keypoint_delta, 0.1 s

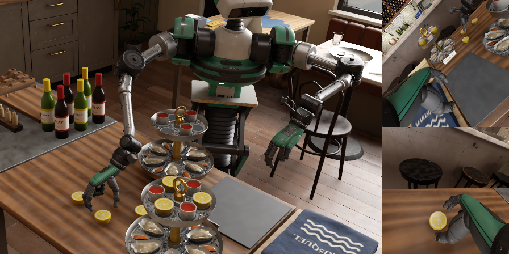R -198 1002 1298, 11 94 -32, -95 0 -32, 66, tips 15 6 124, 24 87 126, 6 87 126, -10 41 66, -21 39 59. L 372 841 1409, 1 100 1, 76 -1 65, 50, tips 15 -14 125, 24 -79 125, 6 -79 125, -10 -40 66, -21 -39 60. Base. Camera 1061, 4 46 88, 100 -9 0

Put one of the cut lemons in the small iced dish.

R500502499505500501496501498t500500500i500500500m500500500l501500499 L500500500504500503497501497t500500499i500501500m500500500r500501499l500500500 B500500500
